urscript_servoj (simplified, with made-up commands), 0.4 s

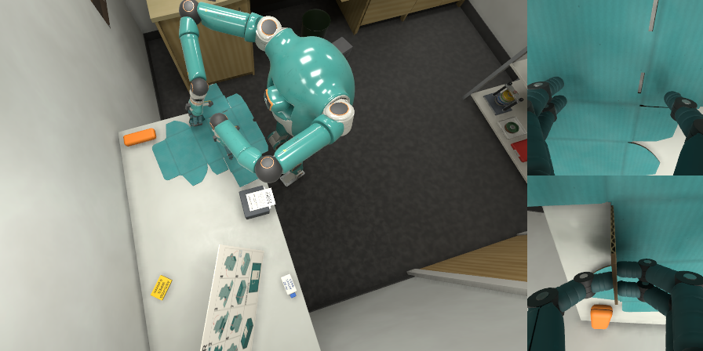R joints 96 71 -94 121 63 -66 -6, 488 -230 45, 40 -7 -91, 9 100 -3, 0, tips 0 -8 128, 12 8 130, -12 7 130. L joints 102 32 -87 98 89 -74 -8, 420 -30 36, 5 -3 -100, 10 99 -3, 112, tips 0 65 145, 12 -64 146, -12 -64 147. Torso joints 469. Base. Camera 514 486 1145, -15 -25 -96, -84 54 -1
right: servoj([1.6804, 1.2434, -1.6462, 2.1052, 1.1074, -1.1482, -0.1059])
right: rq_move(255)
right: set_thumb([0.000, -0.008, 0.128])
right: set_index([0.012, 0.008, 0.130])
right: set_middle([-0.012, 0.007, 0.130])
left: servoj([1.7819, 0.5546, -1.5177, 1.7139, 1.5563, -1.2960, -0.1384])
left: rq_move(29)
left: set_thumb([0.000, 0.065, 0.145])
left: set_index([0.012, -0.064, 0.146])
left: set_middle([-0.012, -0.064, 0.147])
set_torso([0.469])
set_base([0.000, 0.000, 0.0000])

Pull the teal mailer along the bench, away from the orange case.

right: servoj([1.6510, 1.2536, -1.6451, 2.1120, 1.0736, -1.1131, -0.0888])
right: set_thumb([0.000, 0.002, 0.121])
right: set_index([0.012, 0.000, 0.125])
right: set_middle([-0.012, -0.002, 0.125])
left: servoj([1.7813, 0.5311, -1.5337, 1.7023, 1.5409, -1.3056, -0.1251])
left: set_thumb([0.000, 0.065, 0.146])
left: set_index([0.012, -0.064, 0.147])
